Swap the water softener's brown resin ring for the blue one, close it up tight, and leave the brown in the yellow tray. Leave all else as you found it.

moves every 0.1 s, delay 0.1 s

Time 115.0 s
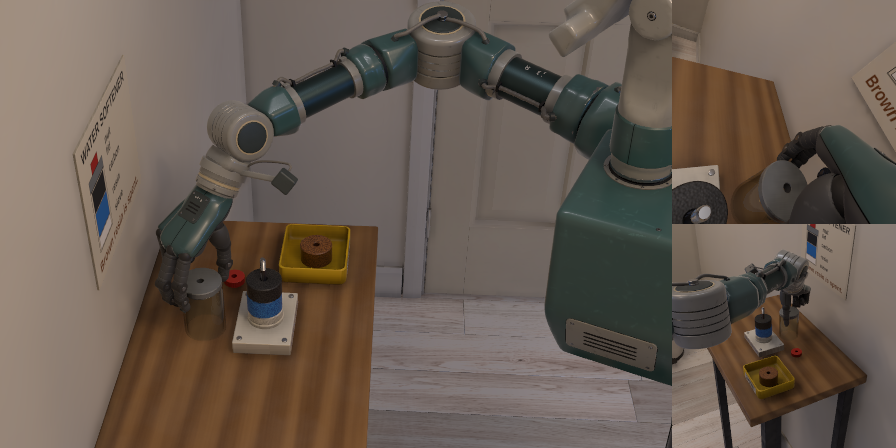C536 R458727521500600500433500426057t515510625i524583626m506582626r491540566l479539560e546666580

Rt500498500i500500499m500498499
Rt500505499i499497499m500495498l500500499
Rt501512499i499494500m500492498r499500497l501500497
R502499498t501518498i499492500m500491498
R502493498r500500497l501501497
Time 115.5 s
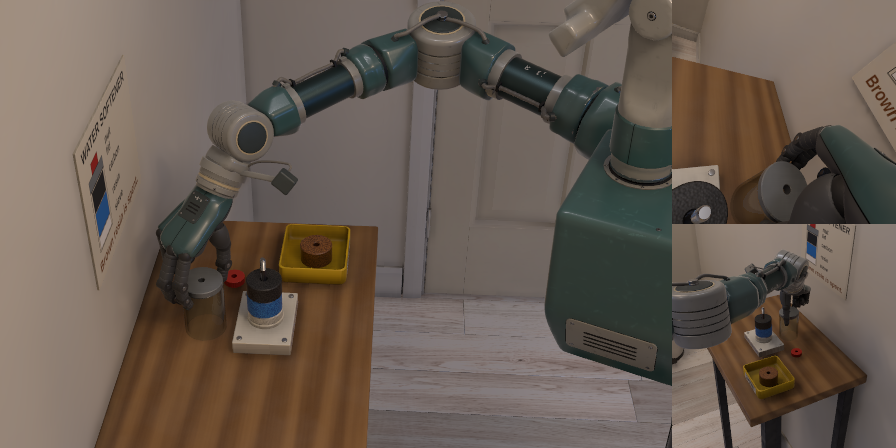C536 R458727521500600500433500426052t515511624i524579625m506578625r490541565l479539559e546667580

R502486499t501519498i500491499m500490498r500500497l501500497
R504472499l500500498e494495492
R506460498i499491499r500500497l500500498
R510450498r500501497l500500498
R513447499e501486496
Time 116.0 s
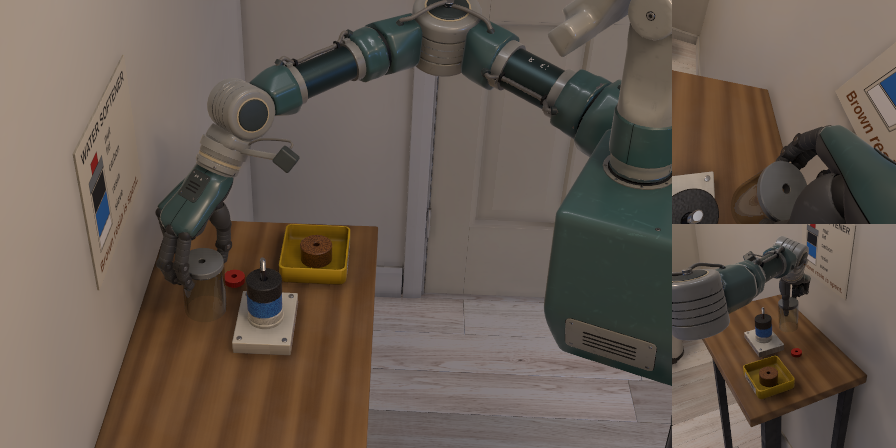C536 R459716521500600500433500426051t515512625i524578625m506578625r490540560l479539554e548660581

R515449499t500518497r500501498l500501498e502484496
R518457498e503487497
R527473498
R535487499r499501499l500501499
R535497499
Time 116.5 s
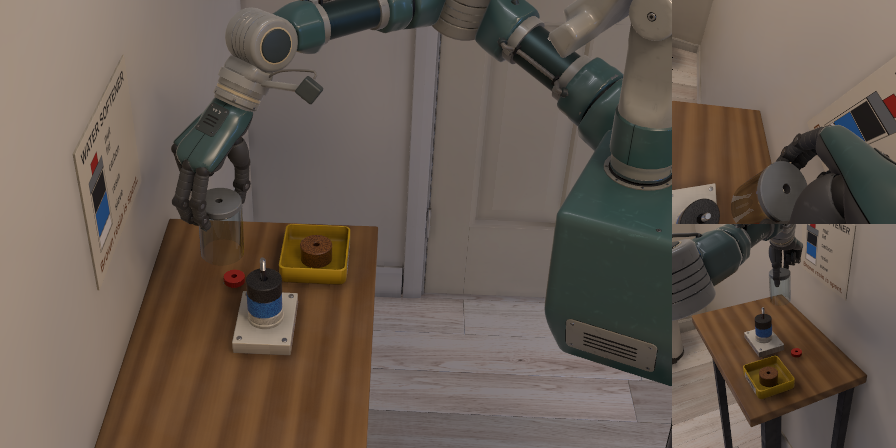C536 R468693521500600500433500426051t515512624i524578625m506578625r490541557l478540552e556648584

R527503499
R516515498e498511504
R506524498e492515501
R502524497
R501518498
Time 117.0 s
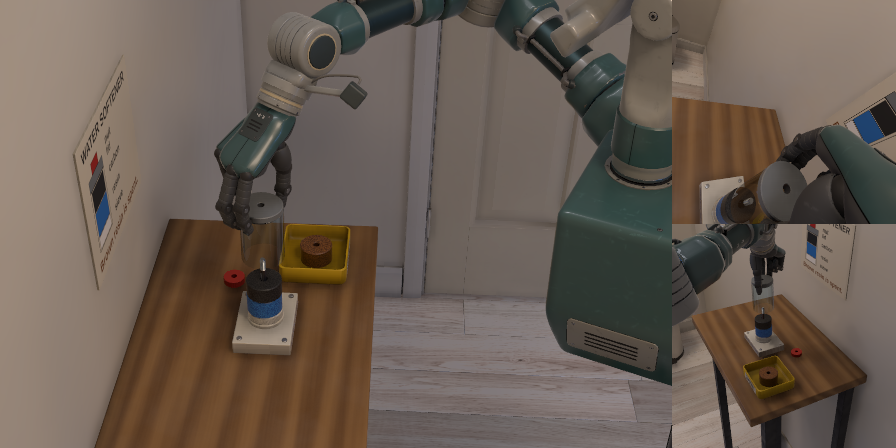C536 R480697522500600500433500426051t515512624i524578625m506578625r490542557l478541551e563647590

R501509498
hold
hold
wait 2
R501504496
R500508495
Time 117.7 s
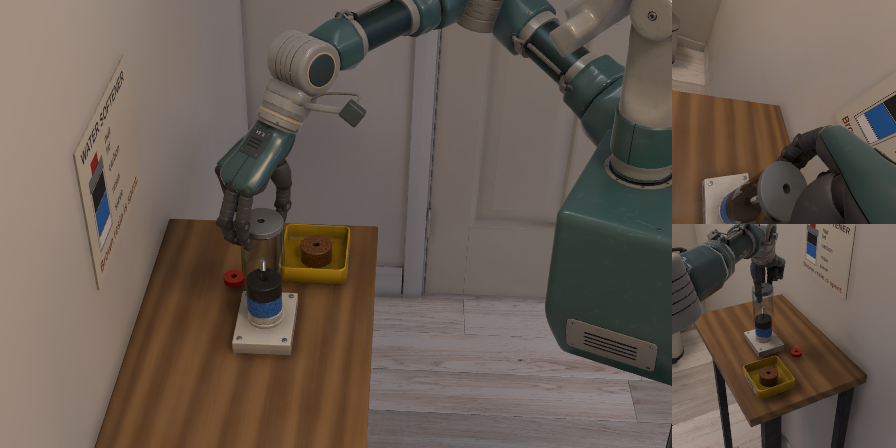C536 R479702522500600500433500426051t515512624i524578625m506578625r490542557l478541551e562649590

R500512495
R501514497
R502519498
R501523499
R501525499e489519498
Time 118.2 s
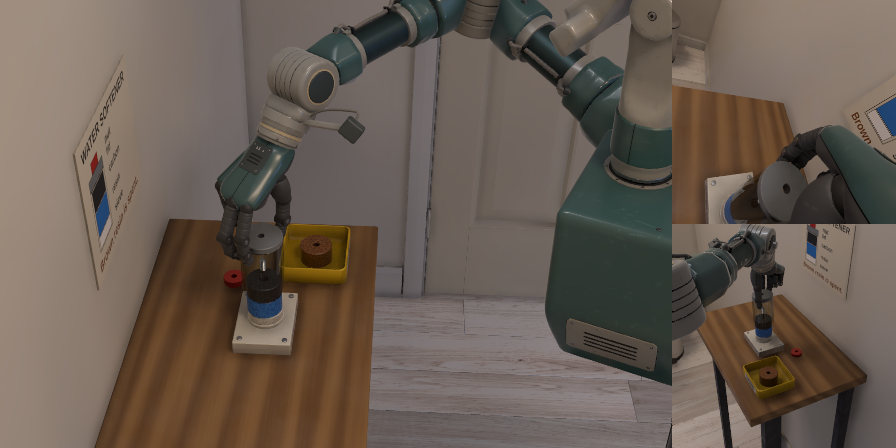C536 R479708521500600500433500426051t515512624i524578625m506578625r490542557l478541551e561652590

R501523499
R501521499
R501520499
R501515498
R502510498
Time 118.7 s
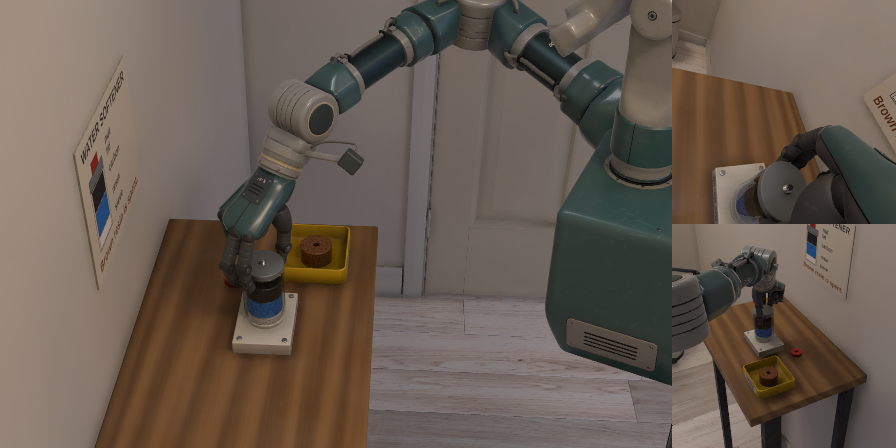C536 R479720521500600500433500426051t515512624i524578625m506578625r490542557l478541551e559657591

hold
R501503498
R501503498
hold
Rt501514499i500493499m500493499r500501499l500501500
Rt500505500i500498500m500498500l500501500
Rt500499500i500501500m500501500r500499500l500499500
Rt500499500i500502500m500501500r500499501l500499500
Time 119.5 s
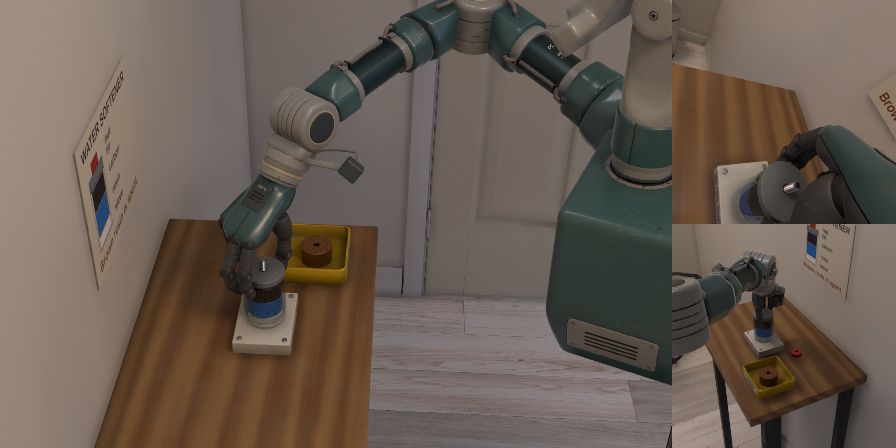C536 R479722521500600500433500426052t515511624i524578625m506578626r490543556l478542551e559658591

Rt500499500i500502500m500502500
Rt500498500i500502500m500502500
Rt500495500i500506500m500507500r500500501l501500501
Rt500496500m500506500r500499504l501498503
Rt500499500l501499505
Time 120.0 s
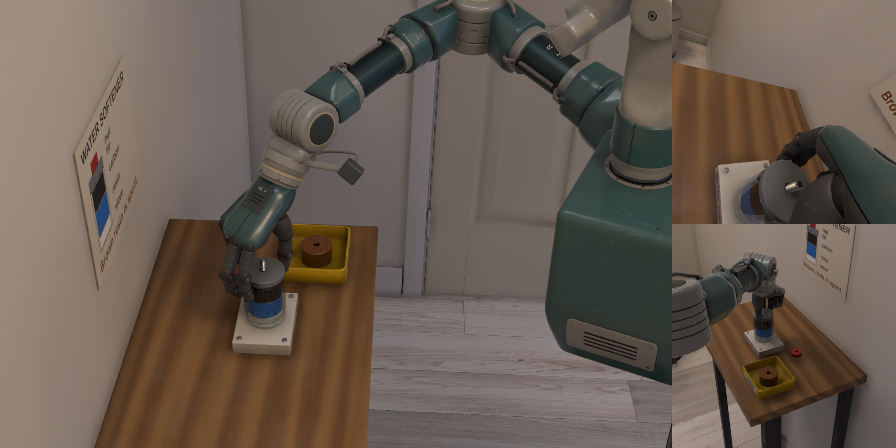C536 R479723521500600500433500426062t515507624i524584625m506584626r490542557l478541552e559658591

Rt500501500l501499503
Rt500502500r500499505l501500502
R501496498l500500502
R501489498r500500504l500500502
R501478498l500500502e495501496
